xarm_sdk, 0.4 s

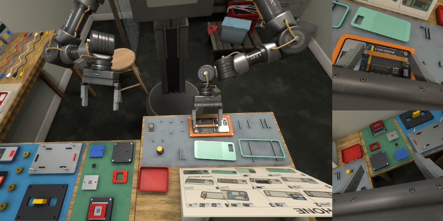R 543 -292 206, 74 -19 -64, -24 -97 1, 110. L 567 110 39, 80 -4 -60, -5 -100 0, 96. Camera 874 -42 675, -52 -3 -85, 5 100 -6
right.set_servo_cartesian([542.5, -292.2, 205.6, 179.4, -49.9, -13.3])
right.set_gripper_position(846)
left.set_servo_cartesian([567.1, 109.6, 38.8, 179.9, -53.1, -2.9])
left.set_gripper_position(745)

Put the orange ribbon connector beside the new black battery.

right.set_servo_cartesian([542.4, -291.8, 205.9, 179.4, -49.9, -13.3])
left.set_servo_cartesian([566.7, 109.8, 34.0, 180.0, -53.0, -2.9])
left.set_gripper_position(723)
